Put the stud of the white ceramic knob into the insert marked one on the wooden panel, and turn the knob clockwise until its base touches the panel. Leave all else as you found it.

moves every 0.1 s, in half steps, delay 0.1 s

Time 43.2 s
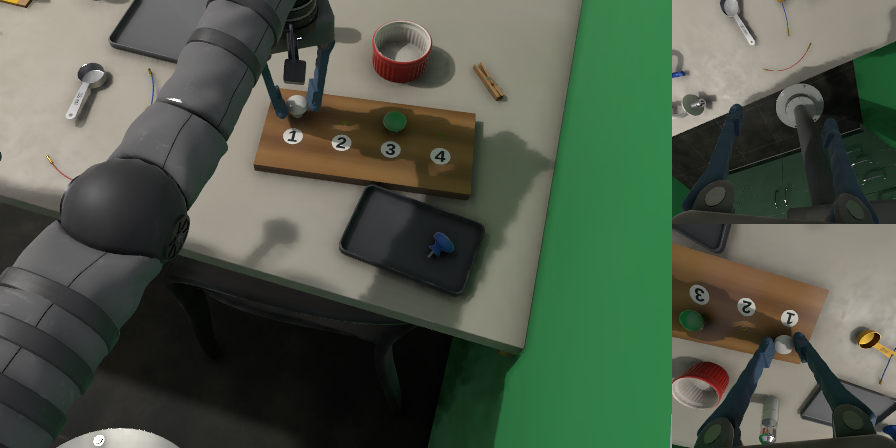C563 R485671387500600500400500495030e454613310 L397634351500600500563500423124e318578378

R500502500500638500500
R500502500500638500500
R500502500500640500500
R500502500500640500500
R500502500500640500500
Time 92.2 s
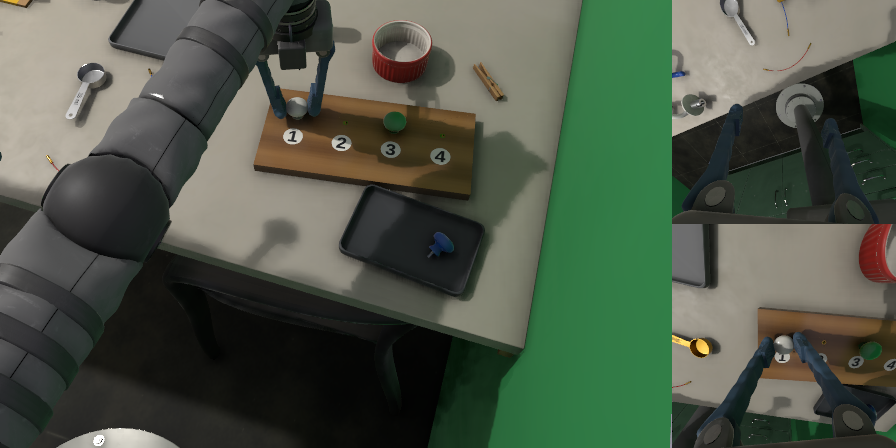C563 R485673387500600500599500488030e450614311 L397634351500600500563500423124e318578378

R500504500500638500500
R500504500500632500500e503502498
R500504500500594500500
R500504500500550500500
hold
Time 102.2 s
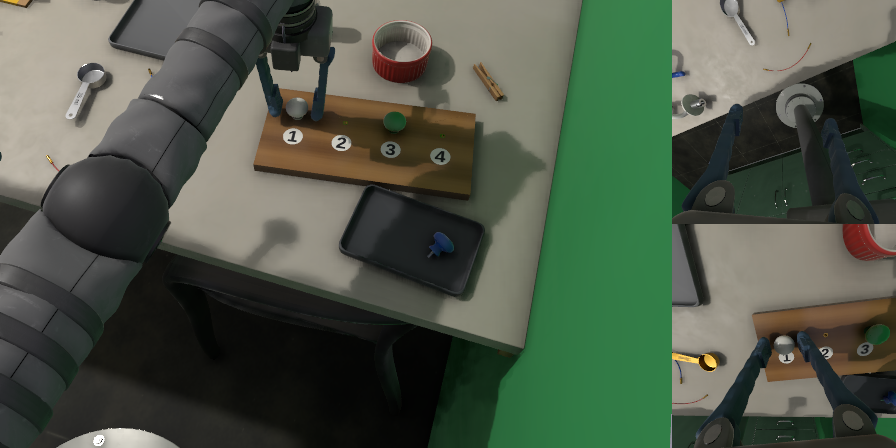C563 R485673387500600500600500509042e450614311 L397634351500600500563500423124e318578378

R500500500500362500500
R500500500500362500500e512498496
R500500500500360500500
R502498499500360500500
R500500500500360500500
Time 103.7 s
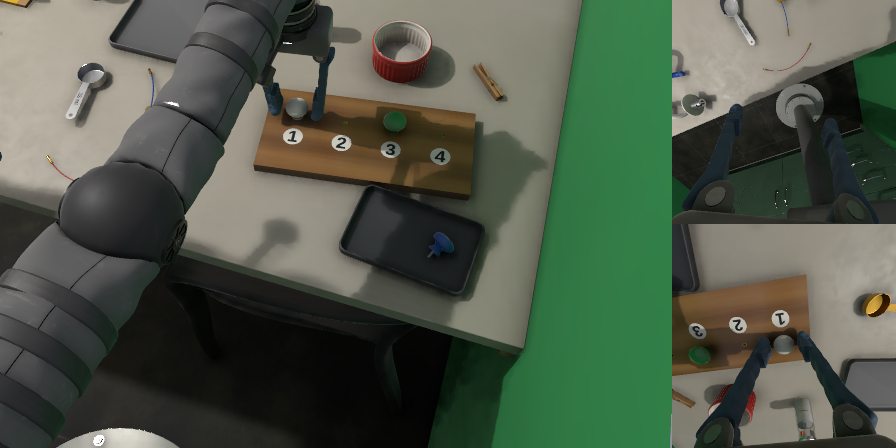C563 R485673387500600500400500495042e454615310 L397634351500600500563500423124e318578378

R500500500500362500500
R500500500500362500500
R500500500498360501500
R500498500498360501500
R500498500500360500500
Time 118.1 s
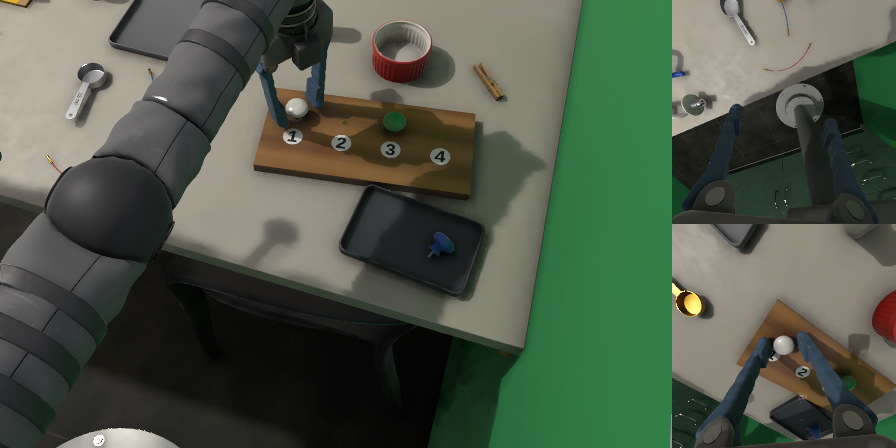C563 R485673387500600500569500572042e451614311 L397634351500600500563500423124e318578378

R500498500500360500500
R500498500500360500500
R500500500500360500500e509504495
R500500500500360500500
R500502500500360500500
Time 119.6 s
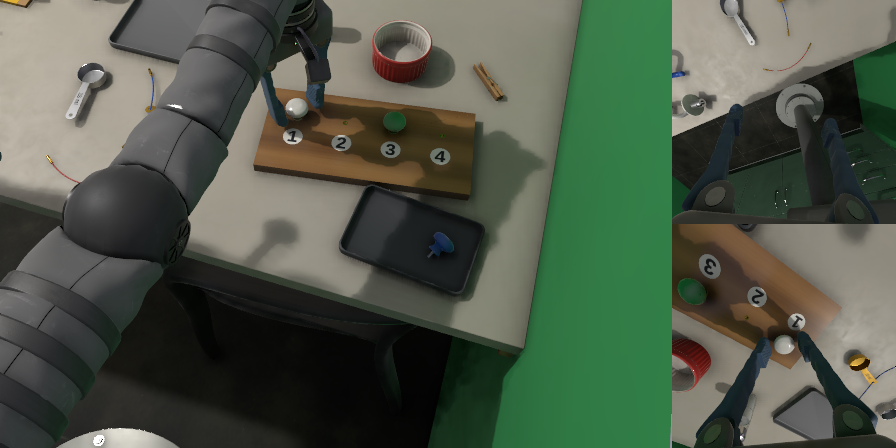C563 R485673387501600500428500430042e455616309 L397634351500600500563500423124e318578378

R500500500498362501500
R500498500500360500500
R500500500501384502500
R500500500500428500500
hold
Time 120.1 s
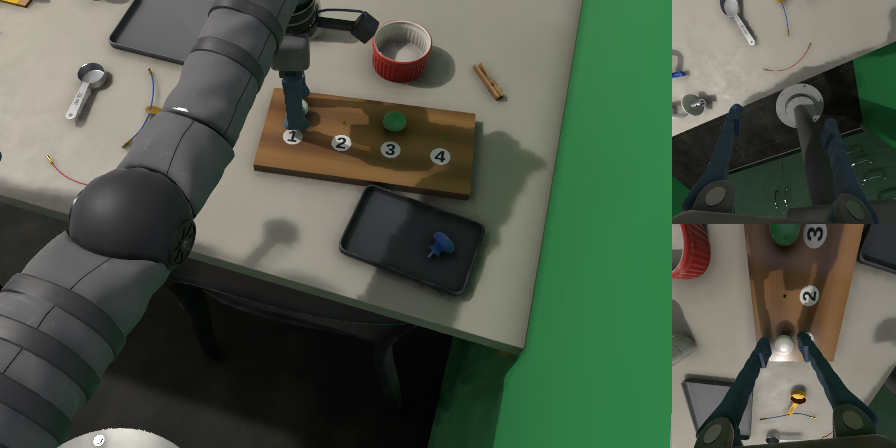C563 R485673387500600500510500400042e456615309 L397634351500600500563500423124e318578378

hold
R500500500500500500484
hold
hold
hold
hold
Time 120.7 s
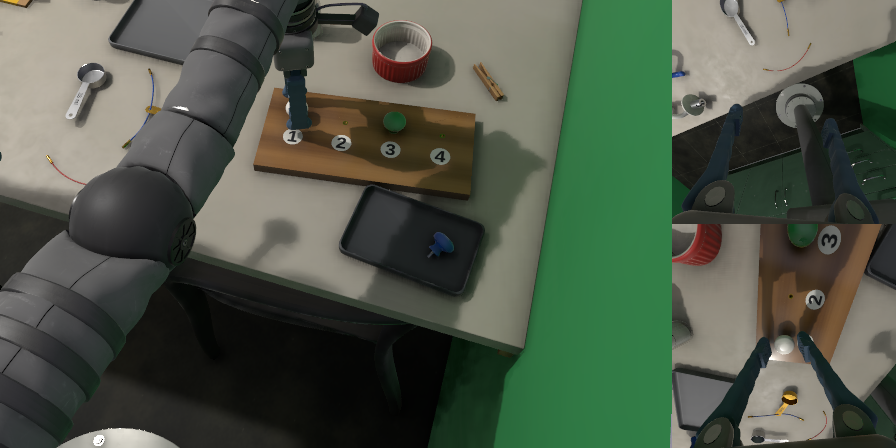C563 R485673387500600500513500401031e456615309 L397634351500600500563500423124e318578378

hold
R499500498500524500500
R499500498500568500496
R500500500500608500500
R500500500500630500500
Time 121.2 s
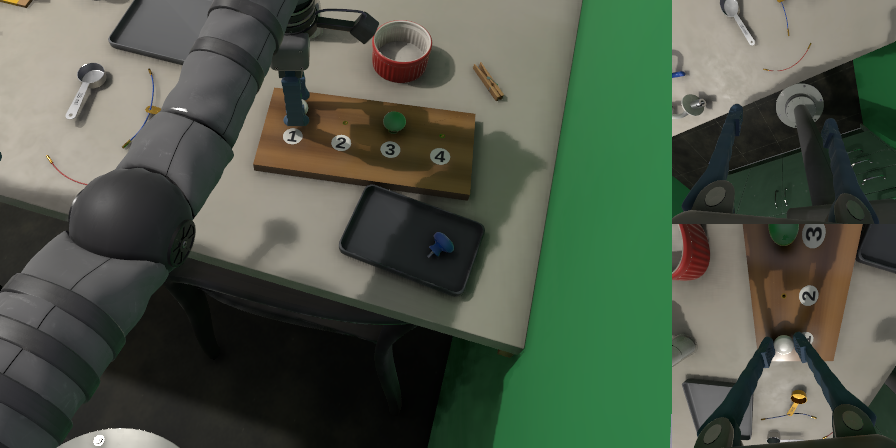C563 R485673387500600500482500402030e455615309 L397634351500600500563500423124e318578378

R500500500501638502500
R500500500500640500500
R500500500500640500500e500498500
R500502500500638500500
R500502500500638500500
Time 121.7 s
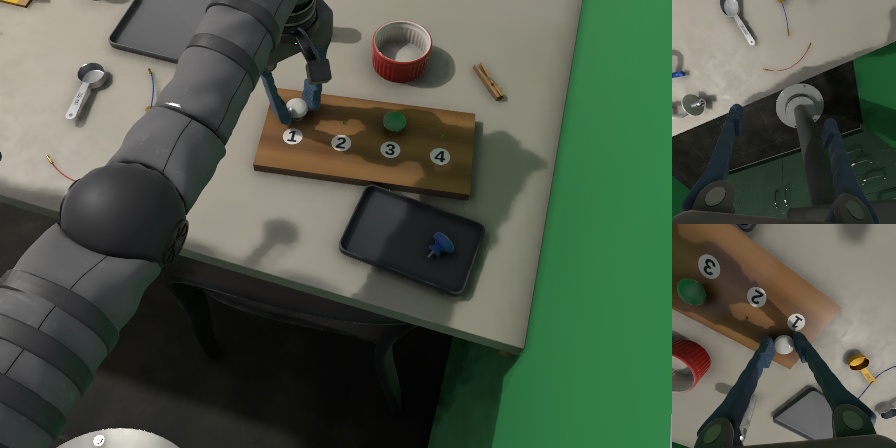C563 R485673387500600500406500465030e454615310 L397634351500600500563500423124e318578378

R500502500500640500500
R500502500500640500500
R500502500500640500500
R500502500500640500500
R500502500500640500500
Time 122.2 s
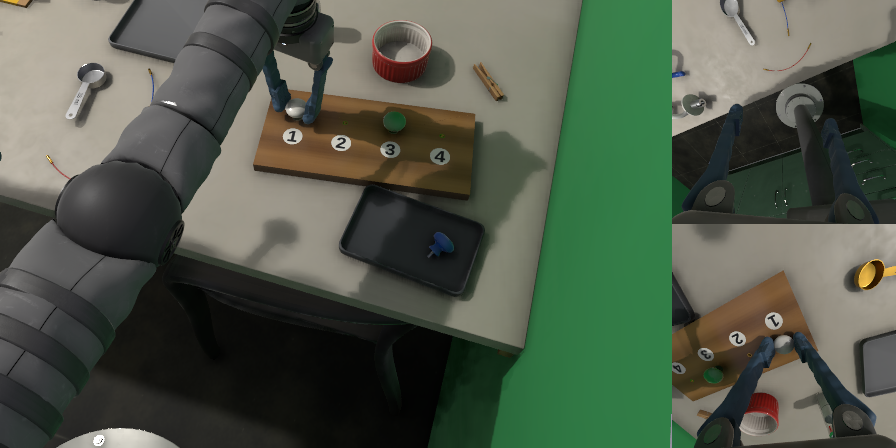C563 R485673387500600500422500562030e453615310 L397634351500600500563500423124e318578378

R500502500500640500500
R500502500500640500500
R500502500500640500500
R500502500500640500500
R500502500500638500500e502500499
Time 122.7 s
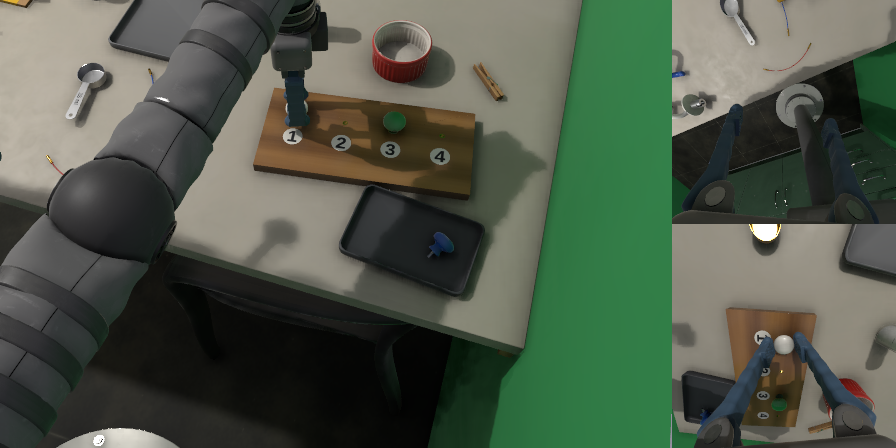C563 R485673387500600500514500599030e451614311 L397634351500600500563500423124e318578378

R500502500500638500500
R500502500500640500500
R500502500500640500500
R500504500500640500500
R500504500500640500500
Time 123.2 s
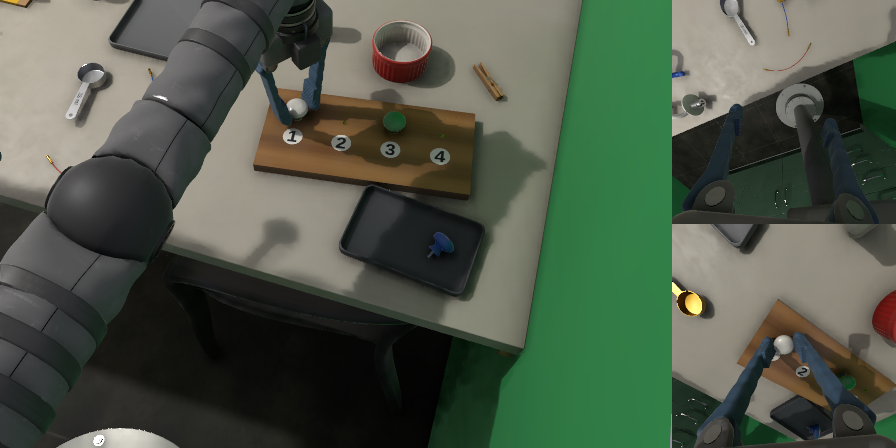C563 R485673387500600500592500539030e451614311 L397634351500600500563500423124e318578378

R500504500500640500500
R500504500500640500500
R500504500500640500500
R500504500500640500500
R500504500500614500500
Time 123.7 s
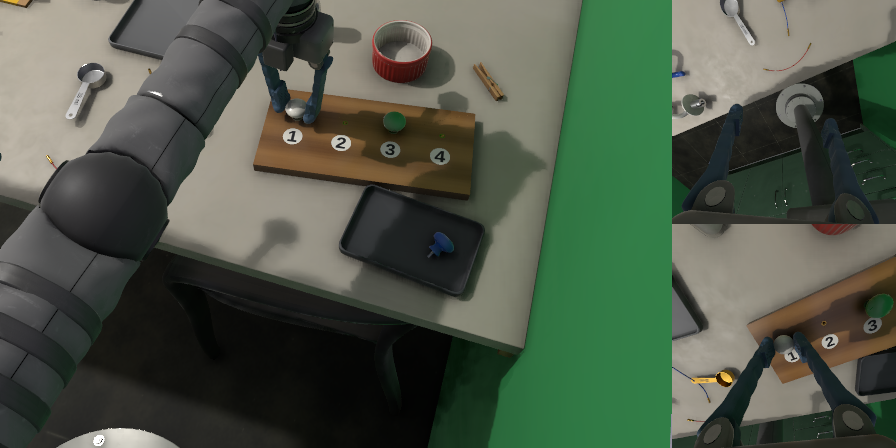C563 R485673387500600500580500440030e450613311 L397634351500600500563500423124e318578378

R500504500500570500500
hold
hold
hold
hold
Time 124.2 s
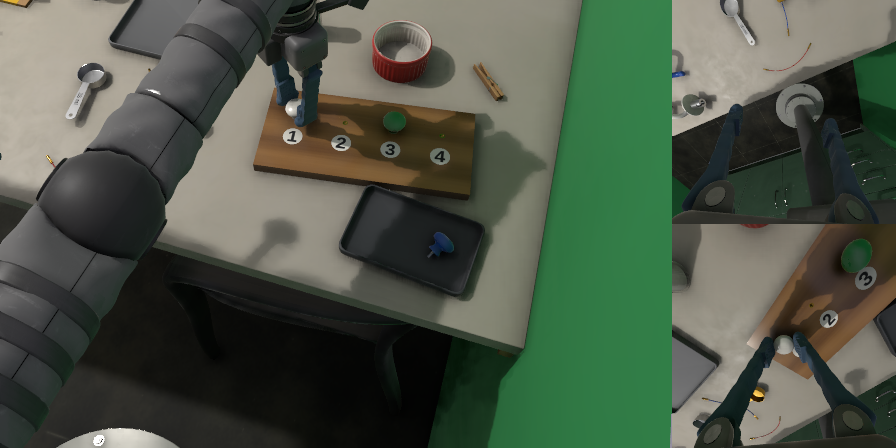C563 R485673387500600500558500419030e450613312 L397634351500600500563500423124e318578378

R500504500500500500513
hold
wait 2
R500498500500492500500
R500498500500454500500
R501498502500410500500e506506498
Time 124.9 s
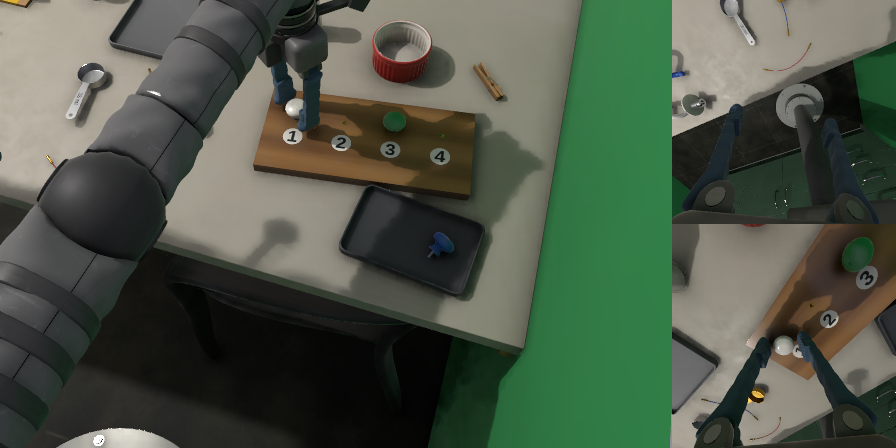C563 R485674387500600500560500420043e450613311 L397634351500600500563500423124e318578378

R501498502500376500500
R500500500500364500500
R500500500500360500500
R500500500500360500500
R500500500500360500500
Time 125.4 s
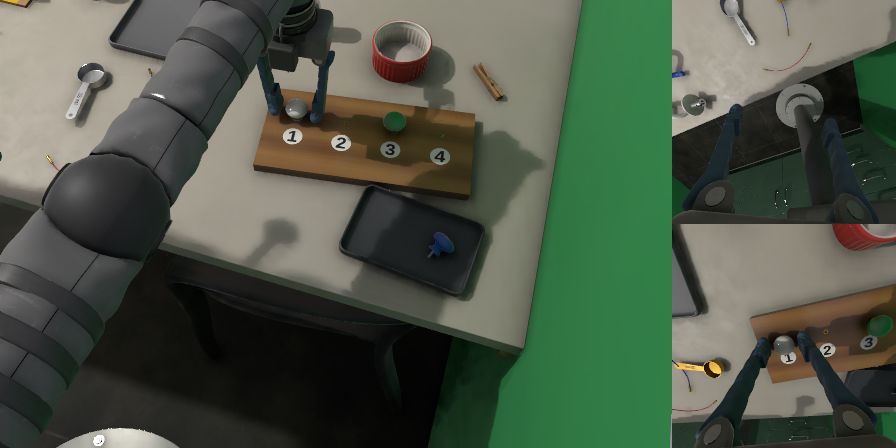C563 R485673387500600500600500498043e450614311 L397634351500600500563500423124e318578378

R502500499500360500500
R500500500500362500500
R500500500500362500500
R500500500500360500500e509502495
R500500500500360500500
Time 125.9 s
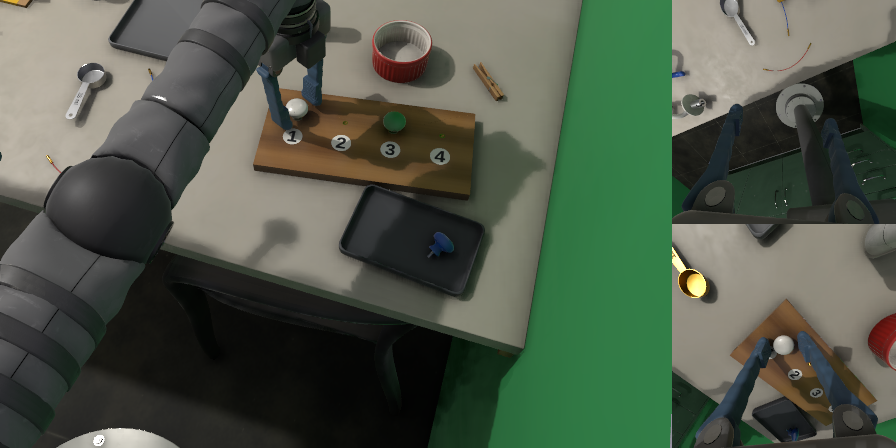C563 R485673387500600500553500585043e451614311 L397634351500600500563500423124e318578378

R499500498500360500500
R499500498500360500500
R500500500500360500500
R503500500500360500500
R501498502500360500500
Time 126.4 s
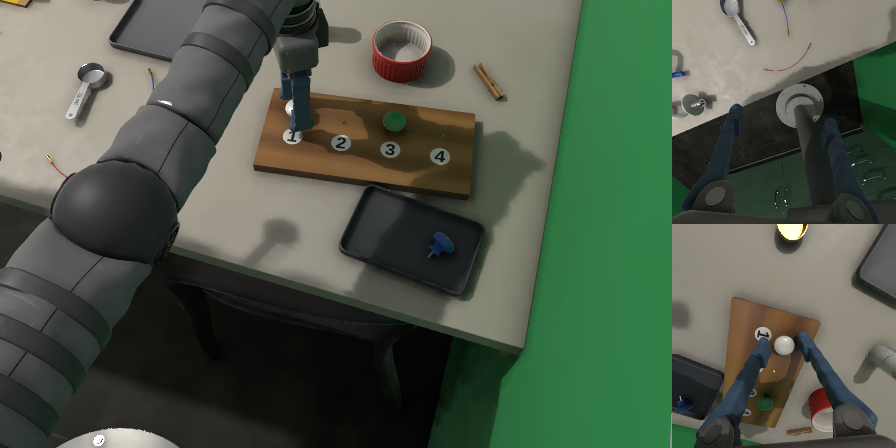C563 R485674387500600500454500589043e452615310 L397634351500600500563500423124e318578378

R500498500500362500500
R500500500500362500500
R500500500500360500500e509506495
R500500500500360500500
R500500500500360500500
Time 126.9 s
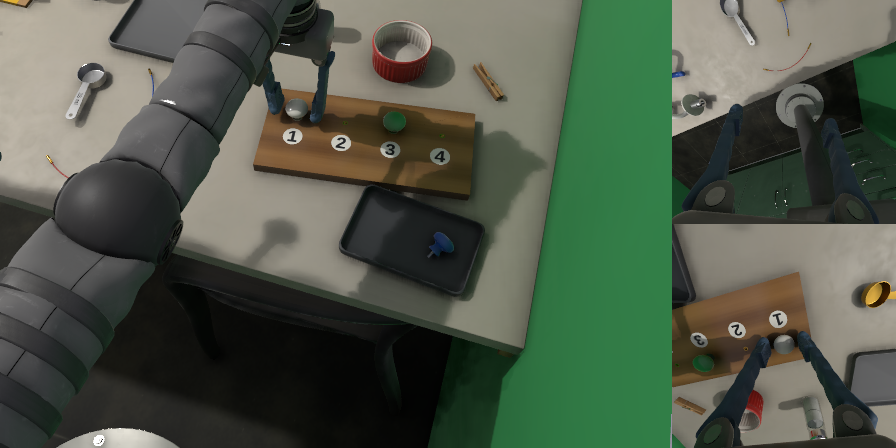C563 R485673387500600500400500506043e453615310 L397634351500600500563500423124e318578378

R500500500500360500500
R500500500500360500500
R500500500500360500500
R500498500498362501500
R500498500498362501500
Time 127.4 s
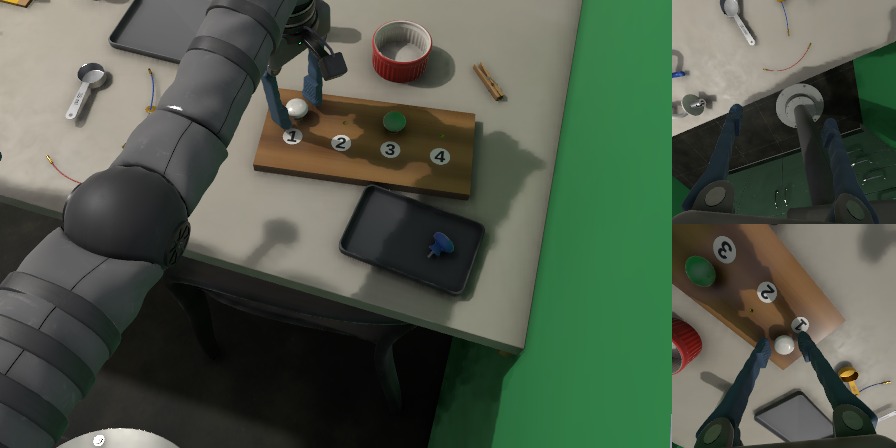C563 R485673387501600500444500417043e454616309 L397634351500600500563500423124e318578378

R500498500500368500500
R499500498500406500500
R499502498500450500500
R500500500
R500500500500496500484
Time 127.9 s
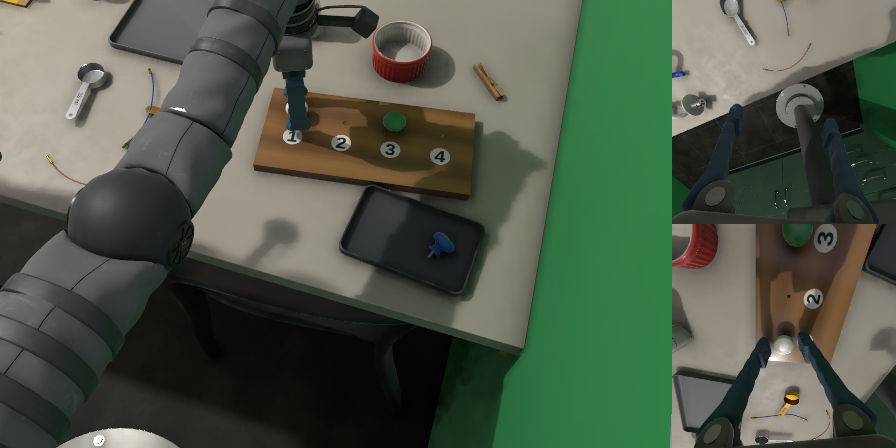C563 R485673387500600500513500401043e455616309 L397634351500600500563500423124e318578378

hold
hold
hold
hold
hold
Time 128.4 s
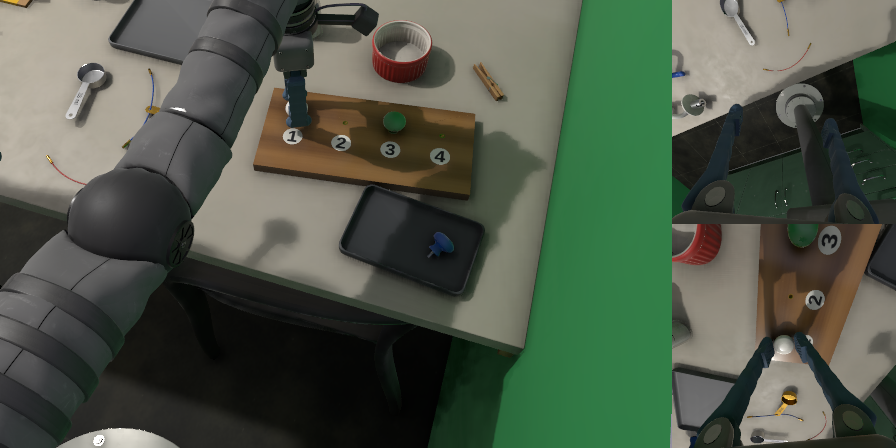C563 R485673387500600500513500401030e455616309 L397634351500600500563500423124e318578378

R500500500500508500500
R500500500500544500495e506494498
R500500500500588500500
R500500500501620502500
R500500500501632502500
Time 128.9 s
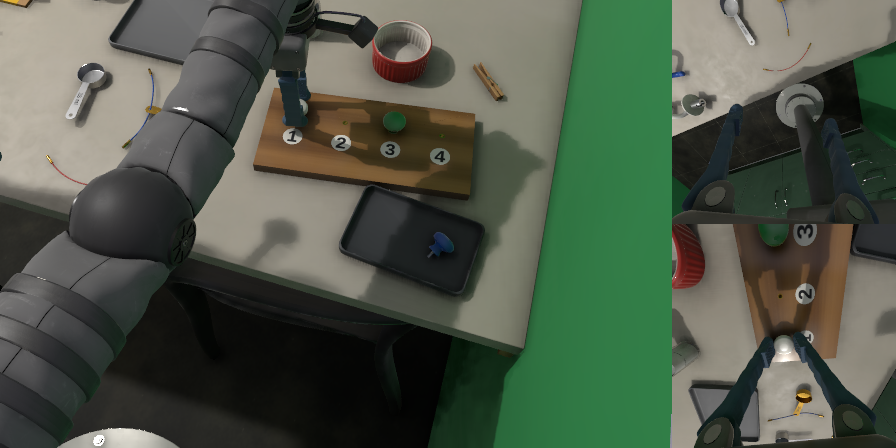C563 R485673387500600500473500404030e455616309 L397634351500600500563500423124e318578378

R500500500500634500500
R500502500500634500500
R500502500500634500500
R500502500500636500500
R500502500500636500500
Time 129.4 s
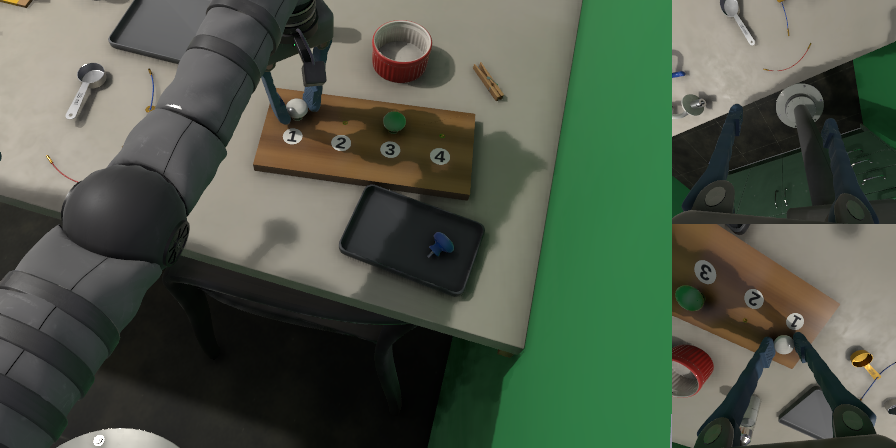C563 R485673387500600500404500470030e454615310 L397634351500600500563500423124e318578378

R500502500500636500500
R500502500500634500500
R500502500500634500500
R500502500500636500500
R500502500500636500500
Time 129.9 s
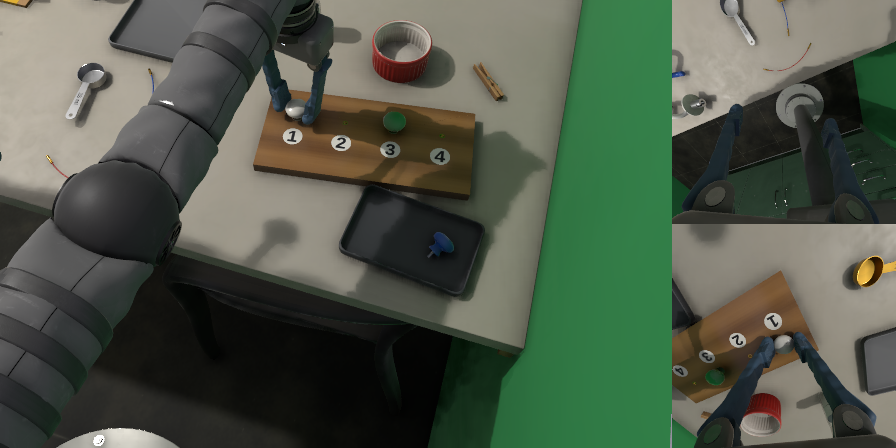C563 R485673387500600500424500565030e452615310 L397634351500600500563500423124e318578378

R500502500500636500500e502500499
R500502500500634500500
R500502500500636500500
R500504500500636500500
R500504500500636500500
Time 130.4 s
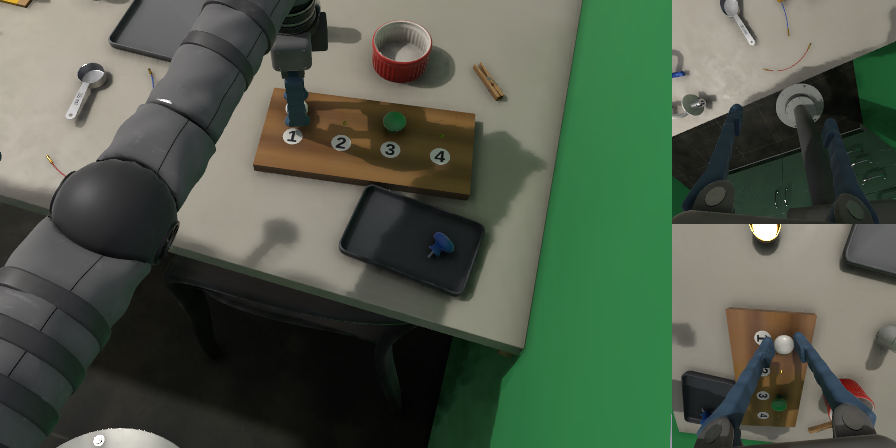C563 R485673387500600500514500599030e452614311 L397634351500600500563500423124e318578378

R500504500500634500500
R500504500500634500500
R500504500500636500500
R500504500500636500500
R500504500500628500500
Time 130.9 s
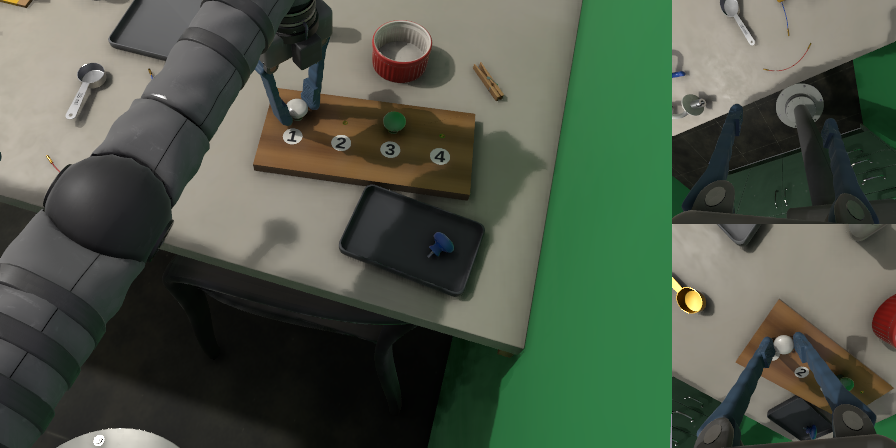C563 R485673387500600500591500542031e451614311 L397634351500600500563500423124e318578378

R500502500500592500500
R500502500500550500506
R500500500500518500504
hold
hold
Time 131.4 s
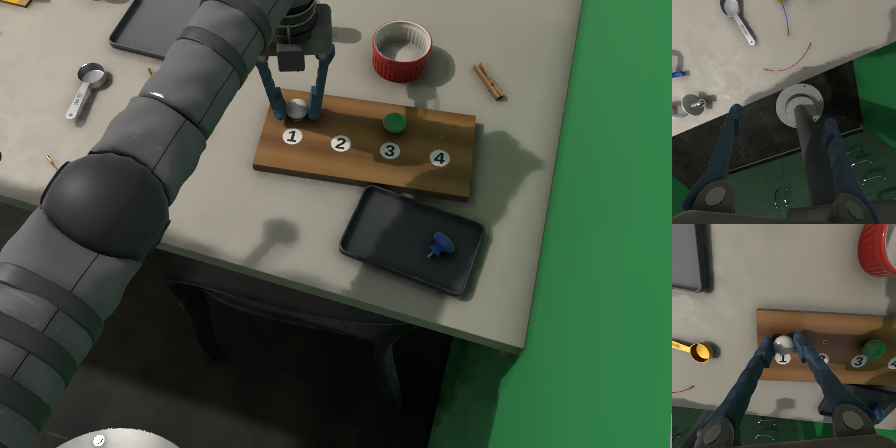C563 R485674387500600500600500503030e450614311 L397634351500600500563500423124e318578378

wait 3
R506500501503502500500
R511500501504504499500
R520500502507504499500
R525500503508506501500
R529500505510506500500e514516492
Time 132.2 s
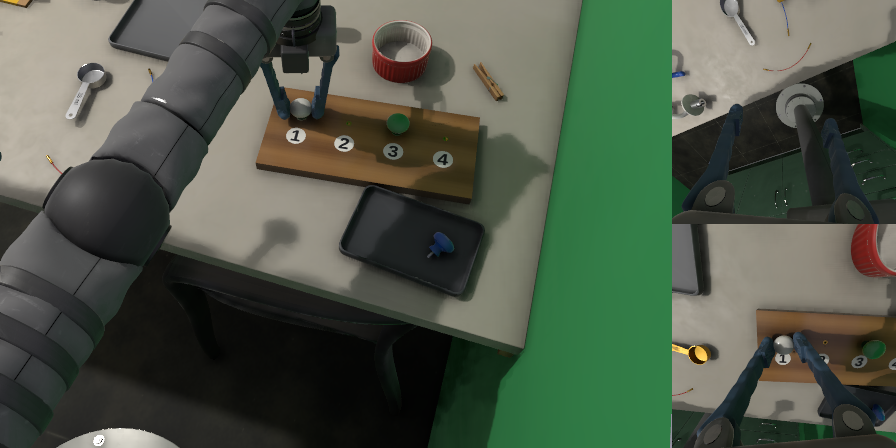C563 R488674387500600503600500501030e450616311 L397634351500600500563500423124e318578378

R533500507512508499500
R536500507513508500500
R536500507513508500500
R538500506514508499500
R539500505514510499500
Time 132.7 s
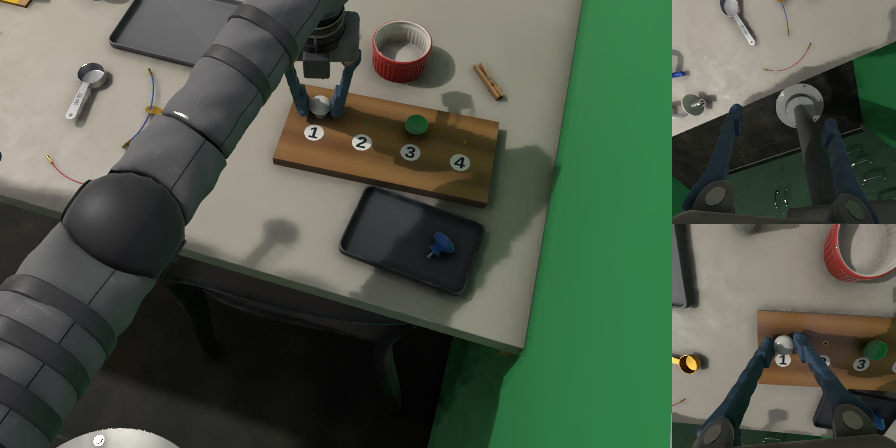C563 R495674389500599512600500495030e453619309 L397634351500600500563500423124e318578378

R538500506514510499500
R538500506512512499500
R533500507512510499500
R529500505510510497500
R524500504509508498500
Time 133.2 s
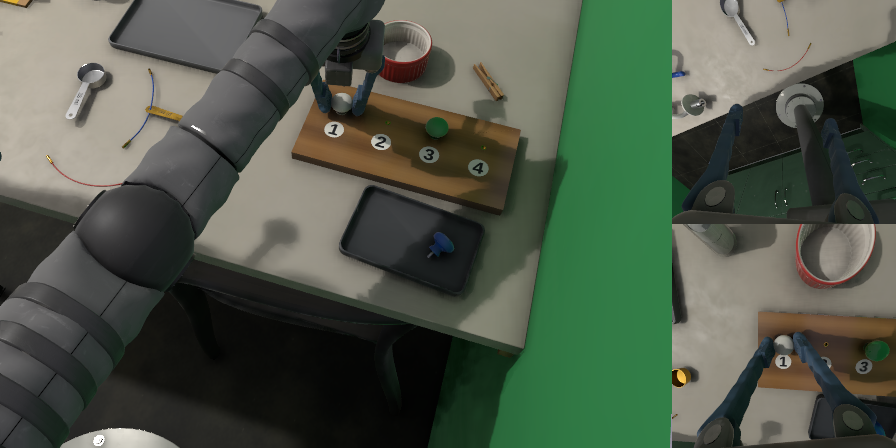C563 R503674390502598521599500488030e455621308 L397634351500600500563500423124e318578378

R520500502506506498500
R512500503504504499500
R507500502
hold
hold
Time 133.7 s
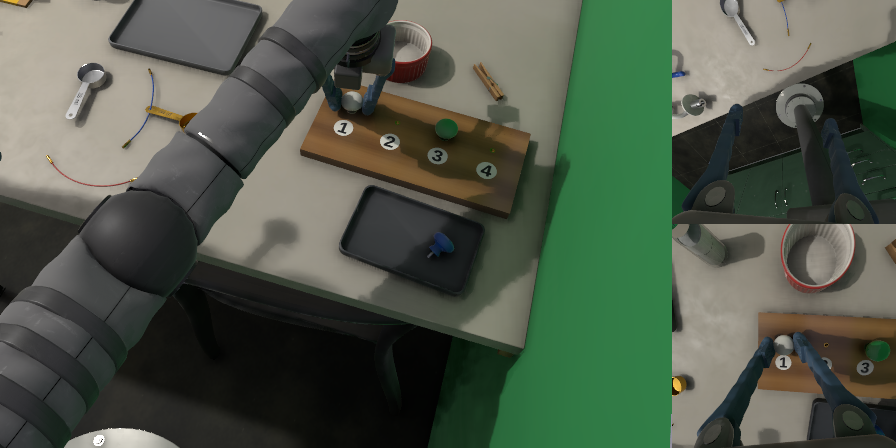C563 R505674390503597524599500485030e455622307 L397634351500600500563500423124e318578378

R500500500500500500520
hold
hold
hold
R500498500
R500482500
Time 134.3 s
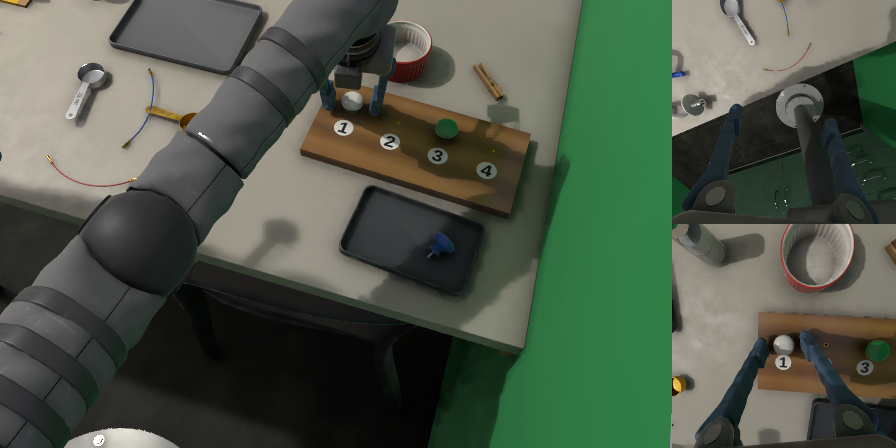C563 R505674390503597524599500485050e455622307 L397634351500600500563500423124e318578378

R500462500500500500524
R500432500
R500410500500500500540
R500396500500500500534
R500394500500500500534
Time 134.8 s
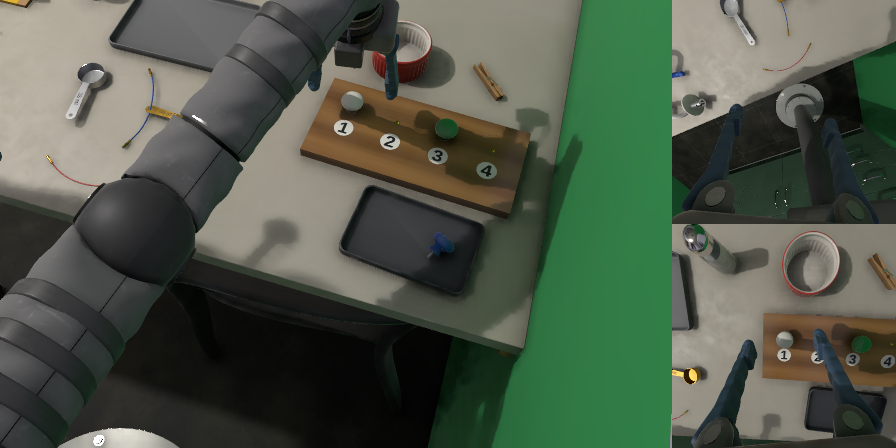C563 R505659390504597524599500485108e455616309 L397634351500600500563500423124e318578378

R500412500
R500434500
R500462500
hold
hold
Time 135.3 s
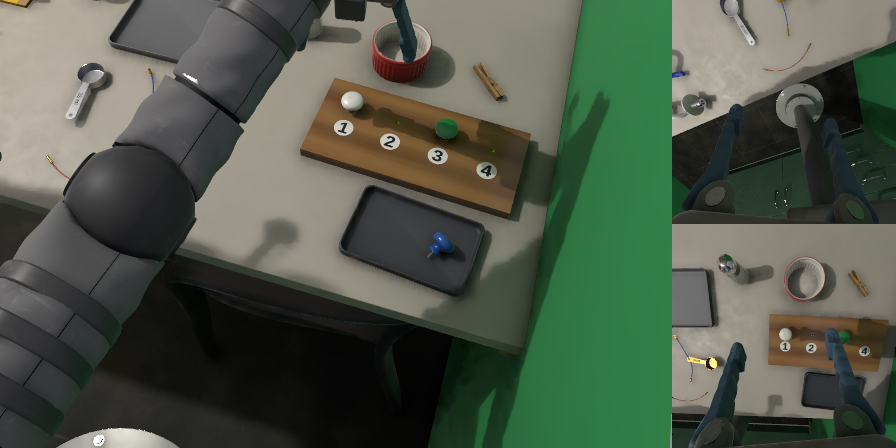C563 R505646390503597524599500485124e457608310 L397634351500600500563500423124e318578378

hold
hold
hold
hold
hold
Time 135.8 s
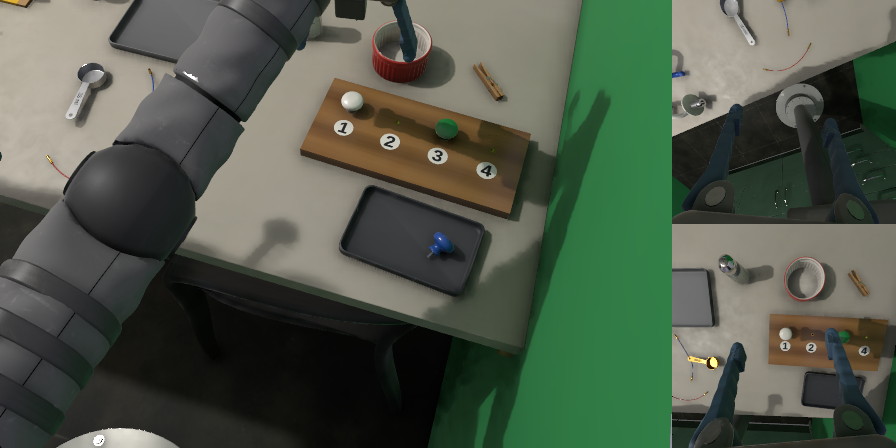C563 R505646390503597524599500485124e457608310 L397634351500600500563500423124e318578378

hold
hold
hold
hold
hold
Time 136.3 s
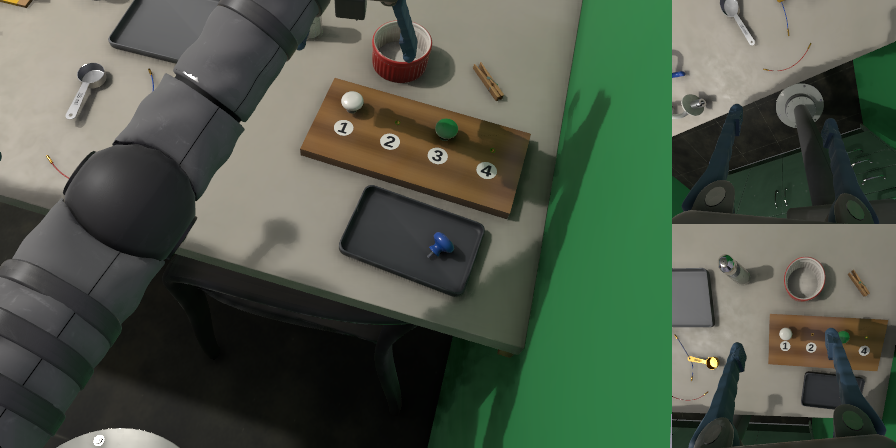C563 R505646390503597524599500485124e457608310 L397634351500600500563500423124e318578378

done
